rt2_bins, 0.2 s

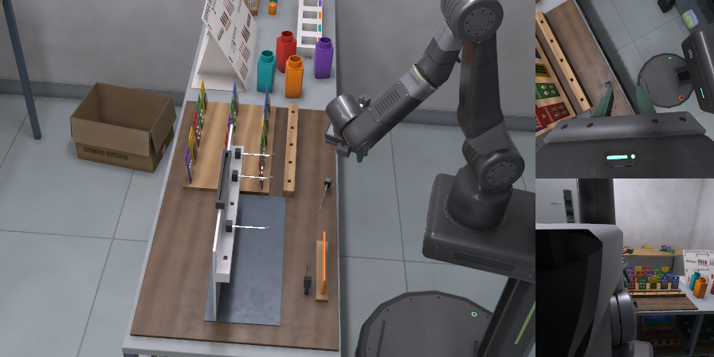R 400 -9 193, -9 -44 -89, -98 20 0, 40. Base. Camera 287 1393 1375, 17 -72 -68, -96 -27 4

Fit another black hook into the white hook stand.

0 128 128 128 128 128 128 163 147 91 139
